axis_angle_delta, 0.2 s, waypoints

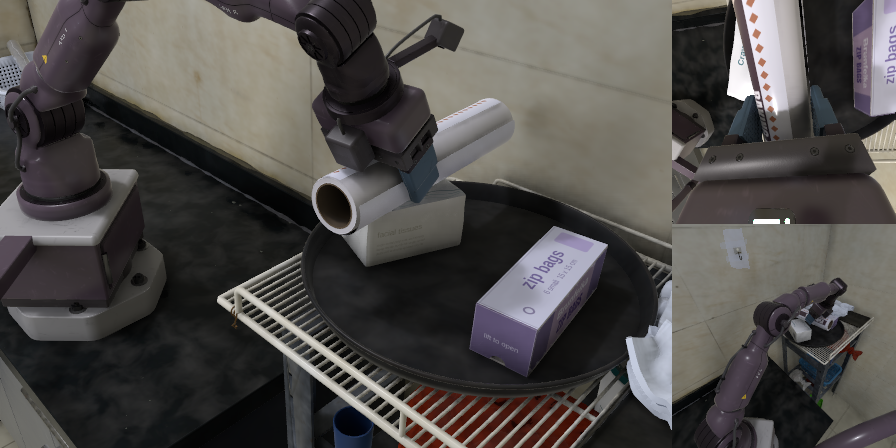R 460 -259 1156, 32 35 -88, 76 -66 1, 56. Camera 409 -832 1447, -1 85 -52, 100 1 0

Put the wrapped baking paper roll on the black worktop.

position: -2.9 5.3 0.0; rotation: 0.01 0.01 1.00 12.0; gripper: 5.0
